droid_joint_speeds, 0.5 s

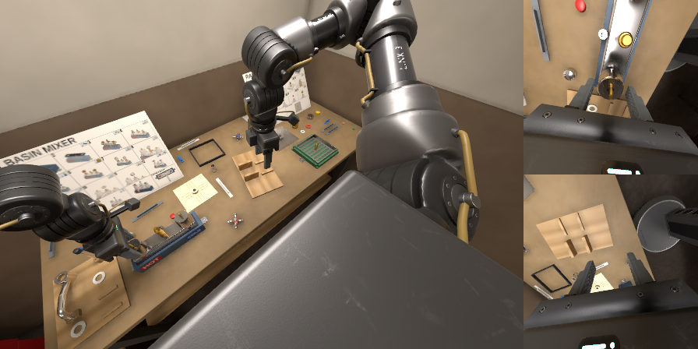R joints 121 47 -116 135 -74 13 101, 399 -300 233, 0 0 -100, -96 27 0, 57. L joints 102 19 -118 113 -64 1 -89, 464 145 115, 1 0 -100, -100 2 -1, 57. Torso joints 755. Base. Camera 108 -49 644, 47 -40 -79, -65 -76 0

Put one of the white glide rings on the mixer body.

[0.00, -0.01, 0.00, -0.01, 0.00, 0.00, 0.00, 0.48, 0.07, 0.18, 0.07, 0.04, -0.10, 0.07, 0.54, 0.57, 0.000, 0.000, 0.000, 0.000]
